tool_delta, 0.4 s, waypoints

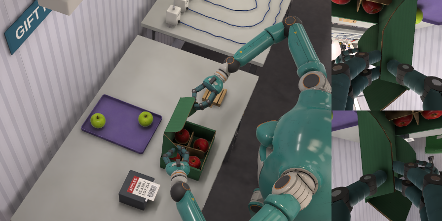R 182 1562 1198, -66 35 -67, 71 -1 -70, 3, tips 0 -9 143, 12 14 149, -12 9 146. L 94 1560 964, -4 34 94, -100 0 -5, 4, tips 0 9 143, 12 -14 149, -12 -10 146. Base. Camera 1763, 3 80 60, 100 -4 0

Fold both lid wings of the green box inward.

R496518512479499492528t500479502i500510497m500517500 L496483510520500508526t500520502i500491498m500484500 B500500500
